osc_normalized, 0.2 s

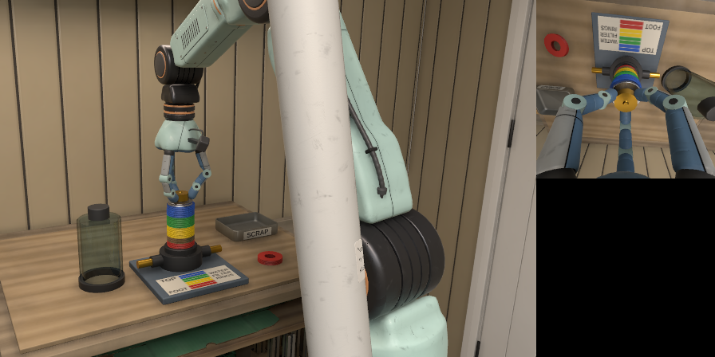R 442 -166 996, 0 -1 -100, 75 66 0, 27, tips 0 -22 146, 19 11 146, -18 10 146. Base. Camera -232 549 1275, 53 -81 -24, -83 -55 4

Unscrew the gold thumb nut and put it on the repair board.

[0.000, 0.003, -0.002, -0.007, 0.004, 0.654, 0.82, 0.000, 0.000, 0.000, 0.000, 0.000, 0.000, 0.000, 0.000, 0.000, 0.000, 0.000, 0.000]
